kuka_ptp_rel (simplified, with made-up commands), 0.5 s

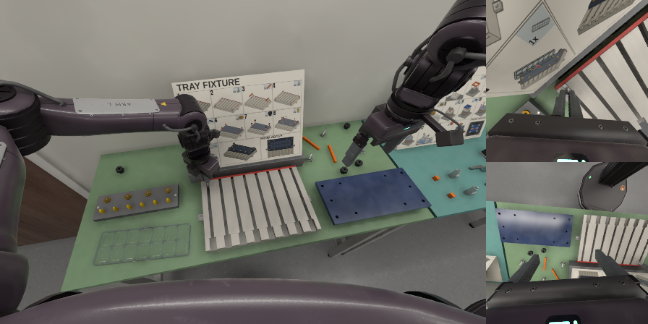R joints 143 58 -133 115 -83 24 119, 424 -303 296, 0 0 -100, -34 94 0, 110. L joints 93 28 -114 91 -67 2 -62, 487 128 78, -1 0 -100, -57 -82 0, 6. Torso joints 820. Base. Head 0 54. Camera 129 -2 672, 58 0 -81, 0 -100 0

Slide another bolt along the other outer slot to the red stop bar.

R: PTP_REL {A1 -0.71, A2 -0.46, A3 -0.07, A4 -0.58, A5 0.61, A6 -0.21, A7 -1.02}
L: PTP_REL {A1 0.14, A2 0.14, A3 0.05, A4 0.25, A5 -0.10, A6 0.00, A7 0.10}
L: GRIP(18.1)
